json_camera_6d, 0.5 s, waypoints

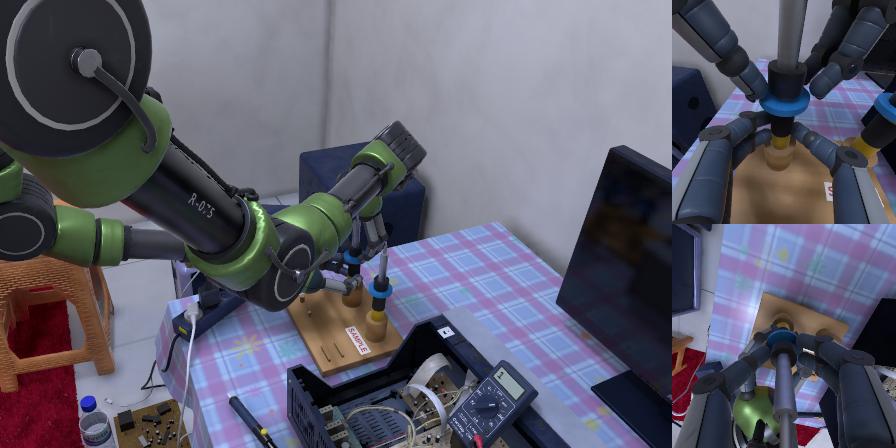R 37 45 1081, -2 83 56, 77 37 -53, 29, tips 0 -23 145, 12 22 147, -12 23 146. L 31 96 1110, 82 7 57, 46 53 -72, 16, tips 0 14 144, 12 -18 147, -12 -19 146. Base. Camera 800, 5 -82 -57
{"right": {"position": [0.037, 0.045, 1.081], "rotation": [0.643, -0.417, 0.643, 0.766, 0.368, -0.527], "gripper": 0.029, "thumb": [0.000, -0.023, 0.145], "index": [0.012, 0.022, 0.147], "middle": [-0.012, 0.023, 0.146]}, "left": {"position": [0.031, 0.096, 1.110], "rotation": [0.352, -0.847, -0.398, 0.455, 0.526, -0.718], "gripper": 0.016, "thumb": [0.000, 0.014, 0.144], "index": [0.012, -0.018, 0.147], "middle": [-0.012, -0.019, 0.146]}, "base": [0.000, 0.000, 0.000]}

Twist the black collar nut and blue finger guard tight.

{"right": {"position": [0.037, 0.043, 1.081], "rotation": [0.426, -0.496, 0.757, 0.904, 0.260, -0.339], "gripper": 0.017, "thumb": [0.000, -0.016, 0.144], "index": [0.012, 0.015, 0.145], "middle": [-0.012, 0.016, 0.145]}, "left": {"position": [0.031, 0.096, 1.110], "rotation": [0.351, -0.848, -0.398, 0.455, 0.526, -0.719], "gripper": 0.002, "thumb": [0.000, -0.006, 0.134], "index": [0.012, 0.004, 0.138], "middle": [-0.012, -0.002, 0.139]}, "base": [0.000, 0.000, 0.000]}
